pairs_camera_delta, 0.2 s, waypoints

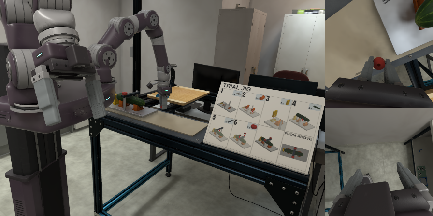R -153 11 432, 26 96 -7, -49 7 -87, 94. L 6 -10 1383, -1 95 32, -31 -31 90, 30. Base. Camera 477, 4 -95 -31

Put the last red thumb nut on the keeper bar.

R: position x=-1 y=+0 z=-1 rotation rx=+0.1 ry=+0.0 rz=-0.1 | L: position x=-8 y=-29 z=+5 rotation rx=+1.6 ry=-6.5 rz=-5.9 grip=-10
